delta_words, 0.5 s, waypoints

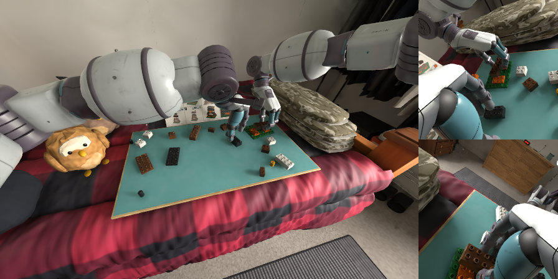R 269 398 552, 2 100 0, 24 0 -97, 25, tips 22 33 153, 34 78 155, 9 79 154. L 92 320 393, 0 100 0, -51 0 -86, 45, tips 21 -25 153, 33 -90 154, 9 -91 155. Camera 478, 0 68 74, 100 0 0

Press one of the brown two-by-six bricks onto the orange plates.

R left 7 down 11 away 7 ccw 7 close 15t505535488i497479492m499486494 L right 0 close 1t500500500i500500501m500500500
